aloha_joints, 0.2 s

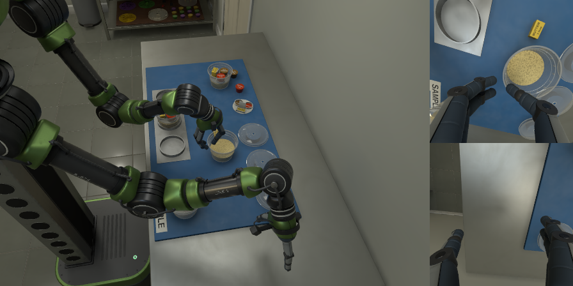R joints 13 38 79 -36 -97 -126, 664 -421 148, 0 0 -100, -20 98 0, 126, tips 0 -75 146, 12 74 147, -12 74 147. L joints -33 20 105 -25 -94 -143, 545 -28 125, -1 -4 -100, 98 21 -1, 15, tips 0 17 145, 12 -16 147, -12 -16 147. Torso joints 629. Base. Camera 429 -709 985, 12 61 -78, 98 -17 2
[-0.572, 0.357, 1.832, -0.438, -1.633, -2.500, 0.12, 0.000, 0.017, 0.145, 0.012, -0.016, 0.147, -0.012, -0.016, 0.147, 0.224, 0.664, 1.386, -0.635, -1.688, -2.191, 1.00, 0.000, -0.075, 0.146, 0.012, 0.074, 0.147, -0.012, 0.074, 0.147, 0.629, 0.000, 0.000, 0.000]

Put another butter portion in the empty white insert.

[-0.721, 0.326, 1.864, -0.389, -1.600, -2.545, 0.12, 0.000, 0.017, 0.145, 0.012, -0.016, 0.147, -0.012, -0.015, 0.147, 0.224, 0.664, 1.386, -0.635, -1.688, -2.190, 1.00, 0.000, -0.075, 0.146, 0.012, 0.074, 0.147, -0.012, 0.074, 0.147, 0.629, 0.000, 0.000, 0.000]
